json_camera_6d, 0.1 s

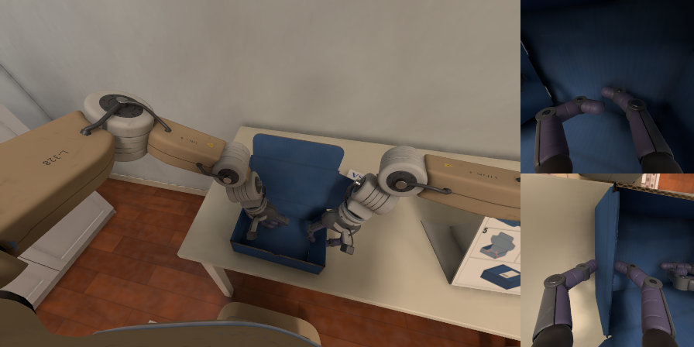R 172 197 562, -27 66 70, -93 -36 -3, 22, tips 0 -21 144, 0 17 145. L 37 169 620, 31 58 75, -92 0 38, 0, tips 0 -1 145, 0 -11 108. Base. Camera 1372, 0 -67 -75
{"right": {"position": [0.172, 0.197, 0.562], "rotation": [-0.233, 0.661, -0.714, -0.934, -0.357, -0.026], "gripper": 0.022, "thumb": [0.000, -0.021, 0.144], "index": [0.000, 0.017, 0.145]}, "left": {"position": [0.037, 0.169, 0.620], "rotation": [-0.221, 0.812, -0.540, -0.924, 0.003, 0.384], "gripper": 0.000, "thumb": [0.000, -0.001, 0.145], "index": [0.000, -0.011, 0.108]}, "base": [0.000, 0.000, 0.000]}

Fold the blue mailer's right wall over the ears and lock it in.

{"right": {"position": [0.174, 0.201, 0.566], "rotation": [-0.238, 0.628, -0.741, -0.950, -0.310, 0.042], "gripper": 0.002, "thumb": [0.000, -0.014, 0.142], "index": [0.000, 0.003, 0.141]}, "left": {"position": [0.034, 0.174, 0.625], "rotation": [-0.221, 0.810, -0.543, -0.927, -0.002, 0.375], "gripper": 0.012, "thumb": [0.000, 0.017, 0.153], "index": [0.000, -0.011, 0.108]}, "base": [0.000, 0.000, 0.000]}
